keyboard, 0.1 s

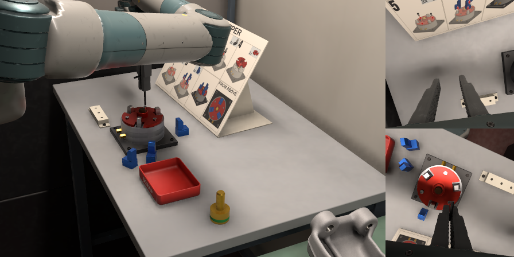R -125 591 1330, -1 100 0, -62 -1 78, 4. L -179 588 1538, 0 100 0, 36 0 -93, 39. Base. Camera 735, 1 48 88, 100 -1 0

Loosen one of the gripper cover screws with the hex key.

R> s1 e12 x4
